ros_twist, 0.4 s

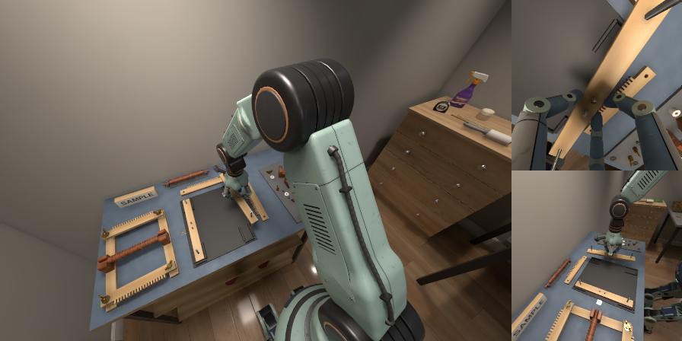R 468 59 83, 4 -3 -100, 14 -99 4, 31, tips 0 -31 147, 14 10 146, -19 11 145. Base. Camera 43 177 710, 61 -28 -74, -42 -91 0

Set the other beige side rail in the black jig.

twist: {linear: {x: -0.047, y: 0.037, z: -0.087}, angular: {x: 0.01, y: -0.02, z: -0.28}}
gripper: {position: 0.016}
thumb: {thumb_x: 0.000, thumb_y: 0.000, thumb_z: 0.000}
index: {index_x: 0.000, index_y: 0.000, index_z: 0.000}
middle: {middle_x: 0.000, middle_y: 0.000, middle_z: 0.000}
cmd_vel: {linear: {x: 0.000, y: 0.000}, angular: {z: 0.000}}
